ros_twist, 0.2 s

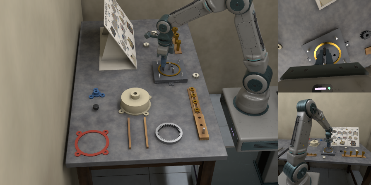R 460 -195 60, 0 0 -100, -34 -94 0, 9. Base. Camera 657 1277 1161, -4 -75 -66, -100 5 0

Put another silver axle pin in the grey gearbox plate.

twist: {linear: {x: 0.001, y: 0.003, z: -0.009}, angular: {x: 0.00, y: 0.00, z: 0.00}}
gripper: {position: 0.000}
cmd_vel: {linear: {x: 0.000, y: 0.000}, angular: {z: 0.00}}
